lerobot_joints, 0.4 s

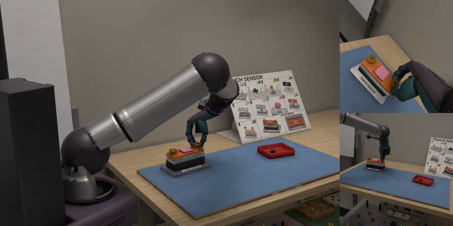R joints 36 60 59 75 -14 61 -80, 596 77 100, -1 -1 -100, 1 100 -1, 20, tips 15 30 124, 24 64 126, 6 66 125, -10 40 63, -21 40 56. Torso joints 688. Base. Camera -451 -729 571, 72 64 -26, 66 -75 -1
{"j1.pos": 35.6, "j2.pos": 60.4, "j3.pos": 59.2, "j4.pos": 75.4, "j5.pos": -13.6, "j6.pos": 60.7, "j7.pos": -79.7, "grip.pos": 21, "thumb_x.pos": 14.7, "thumb_y.pos": 30.2, "thumb_z.pos": 124.1, "index_x.pos": 23.7, "index_y.pos": 64.2, "index_z.pos": 125.6, "middle_x.pos": 5.8, "middle_y.pos": 65.6, "middle_z.pos": 125.0, "ring_x.pos": -10.1, "ring_y.pos": 40.1, "ring_z.pos": 62.6, "little_x.pos": -21.1, "little_y.pos": 40.1, "little_z.pos": 56.3, "t1.pos": 687.8, "forward.pos": 0.0, "left.pos": 0.0, "turn_left.pos": 0.0}

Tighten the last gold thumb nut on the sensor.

{"j1.pos": 29.4, "j2.pos": 38.6, "j3.pos": 39.6, "j4.pos": 98.9, "j5.pos": -5.3, "j6.pos": 18.9, "j7.pos": -33.2, "grip.pos": 5, "thumb_x.pos": 17.5, "thumb_y.pos": 48.4, "thumb_z.pos": 118.4, "index_x.pos": 22.0, "index_y.pos": 53.2, "index_z.pos": 122.6, "middle_x.pos": 5.5, "middle_y.pos": 56.0, "middle_z.pos": 121.4, "ring_x.pos": -10.1, "ring_y.pos": 40.1, "ring_z.pos": 59.6, "little_x.pos": -21.1, "little_y.pos": 40.1, "little_z.pos": 54.3, "t1.pos": 687.8, "forward.pos": 0.0, "left.pos": 0.1, "turn_left.pos": 0.0}
